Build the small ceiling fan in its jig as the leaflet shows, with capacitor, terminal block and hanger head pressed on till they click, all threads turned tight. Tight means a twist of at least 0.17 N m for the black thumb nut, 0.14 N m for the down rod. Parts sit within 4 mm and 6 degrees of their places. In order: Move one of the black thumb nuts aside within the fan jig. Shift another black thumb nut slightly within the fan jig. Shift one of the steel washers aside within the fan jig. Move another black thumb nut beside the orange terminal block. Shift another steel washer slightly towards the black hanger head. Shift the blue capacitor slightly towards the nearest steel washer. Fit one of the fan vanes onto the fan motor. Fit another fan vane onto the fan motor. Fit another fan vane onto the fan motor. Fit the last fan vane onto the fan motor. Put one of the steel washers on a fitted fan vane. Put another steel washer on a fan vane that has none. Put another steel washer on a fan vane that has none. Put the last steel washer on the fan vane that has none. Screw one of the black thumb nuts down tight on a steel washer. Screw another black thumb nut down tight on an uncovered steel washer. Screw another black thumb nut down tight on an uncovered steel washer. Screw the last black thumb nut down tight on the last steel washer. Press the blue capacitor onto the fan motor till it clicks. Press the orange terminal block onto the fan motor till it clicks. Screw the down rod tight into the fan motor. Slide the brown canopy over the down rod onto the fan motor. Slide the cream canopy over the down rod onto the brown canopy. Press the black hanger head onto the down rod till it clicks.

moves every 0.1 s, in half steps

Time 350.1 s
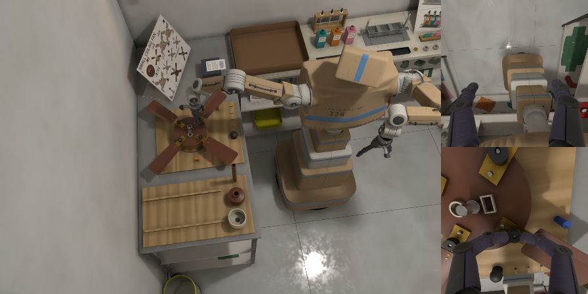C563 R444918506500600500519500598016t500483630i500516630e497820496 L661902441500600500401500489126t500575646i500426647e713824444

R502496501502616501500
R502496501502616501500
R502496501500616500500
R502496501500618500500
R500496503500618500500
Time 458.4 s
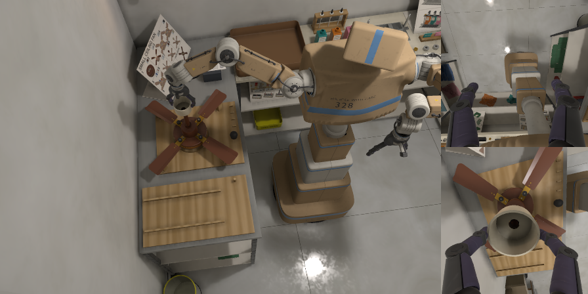C563 R432856491498600500599502486079t500450646i500546646e491768491 L653849418500600500401500489126t500575646i500426647e706772422

hold
hold
R503510503
R503526503
R502540501
R502546501
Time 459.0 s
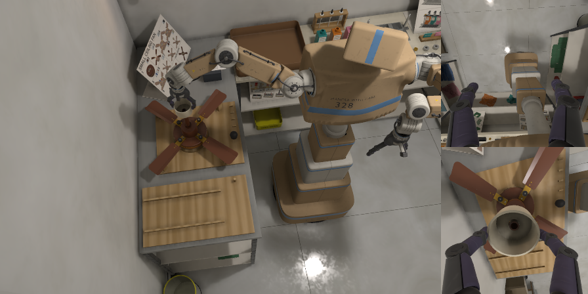C563 R432862491498600500599502486079t500450646i500546646e490771491 L653849418500600500401500489126t500575646i500426647e706772422

R503556503
R503562503
R503562503
R503558503
R503546503
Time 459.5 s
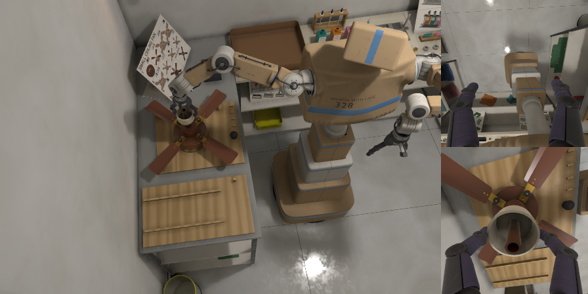C563 R432879491498600500599502486079t500450646i500546646e486781492 L653849418500600500401500489126t500575646i500426647e706772422

R502534501
R503526503
R503520503
R503514503
R503508503
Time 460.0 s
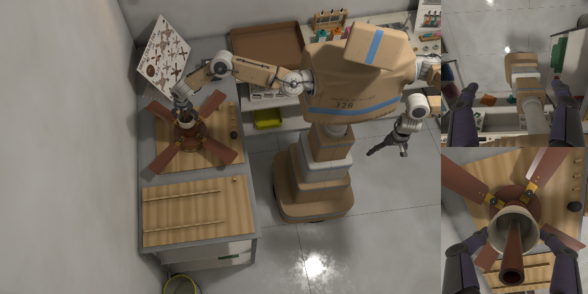C563 R432887491498600500599502486079t500450646i500546646e485786492 L653849418500600500401500489126t500575646i500426647e706772422

R503502503
hold
hold
R502498501t500515500i500479498
Rt500505500i500493500
Rt500499500i500501500
